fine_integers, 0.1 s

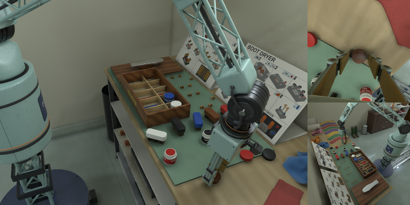R 654 -568 837, 0 19 -98, -93 -37 -7, 65. Base. Camera 229 -1028 1525, 32 76 -56, 92 -39 0
65374,-56786,83741,-24776,16607,1590,6468,0,0,0

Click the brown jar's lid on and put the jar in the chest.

65376,-56790,83229,-24810,16629,1469,6467,-16,5,2
